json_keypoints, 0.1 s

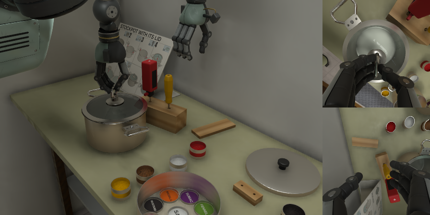R 602 -106 288, 0 0 -100, -99 15 0, 58, tips 0 -39 145, 23 37 146, 0 37 146, -23 37 146. L 395 45 190, 2 0 -100, 58 -81 1, 2, tips 0 11 145, 23 -9 147, 0 -9 146, -23 -9 145. Base. Camera -158 -659 588, 65 59 -47, 67 -74 0
{"right": {"points": [602.3, -105.7, 408.4, 640.8, -111.7, 288.4, 563.5, -100.3, 288.4], "thumb": [0.0, -38.8, 144.7], "index": [23.0, 37.1, 146.3], "middle": [0.0, 37.0, 146.3], "ring": [-23.0, 37.3, 146.2]}, "left": {"points": [393.3, 44.8, 310.3, 401.8, 36.5, 190.4, 389.1, 54.3, 190.3], "thumb": [0.0, 10.6, 145.2], "index": [23.0, -8.6, 146.5], "middle": [0.0, -9.0, 146.2], "ring": [-23.0, -9.0, 145.0]}, "base": [0.0, 0.0, 0.000]}

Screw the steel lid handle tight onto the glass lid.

{"right": {"points": [603.2, -105.9, 408.3, 641.6, -111.9, 288.2, 564.4, -100.5, 288.3], "thumb": [0.0, -38.7, 144.6], "index": [23.0, 37.6, 146.4], "middle": [0.0, 37.1, 146.1], "ring": [-23.0, 37.7, 146.2]}, "left": {"points": [394.7, 44.6, 301.7, 399.5, 35.8, 181.7, 393.0, 55.0, 181.8], "thumb": [0.0, -21.7, 124.6], "index": [23.0, 9.9, 138.3], "middle": [0.0, 8.3, 138.3], "ring": [-23.0, 5.7, 138.9]}, "base": [-0.1, -0.2, 0.000]}
